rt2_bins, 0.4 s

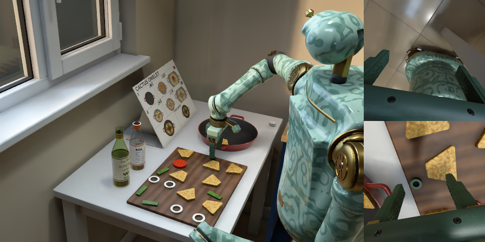R 320 -420 834, 0 -1 -100, 41 91 -1, 68. L 377 165 709, 0 0 -100, 0 -100 0, 110. Base. Camera 442 931 1662, 1 -89 -46, -100 -4 4

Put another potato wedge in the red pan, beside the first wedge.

0 134 150 115 130 128 125 97 128 128 128 128 128 128 0 128 128 128
